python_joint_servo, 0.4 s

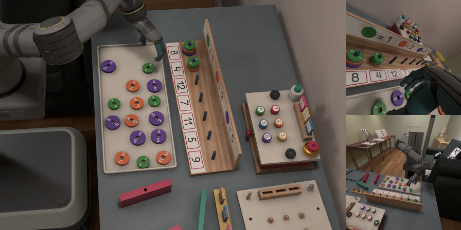R joints -141 -61 -101 112 82 -90 -55, 483 68 98, 0 0 -100, 61 -79 0, 50, tips 12 8 105, 18 71 105, 3 71 105. Torso joints 496. Base. Camera 385 -813 1226, 10 50 -86, 99 -10 6
arm.servo_j([-2.469, -1.064, -1.764, 1.962, 1.436, -1.569, -0.965])
arm.gripper.move(0.050)
arm.move_thumb(0.012, 0.008, 0.105)
arm.move_index(0.018, 0.071, 0.105)
arm.move_middle(0.003, 0.071, 0.105)
torso.move(0.496)
base.move(0.000, 0.000, 0.000)

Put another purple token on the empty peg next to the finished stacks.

arm.servo_j([-2.477, -1.067, -1.789, 2.292, 1.500, -1.643, -0.520])
arm.gripper.move(0.051)
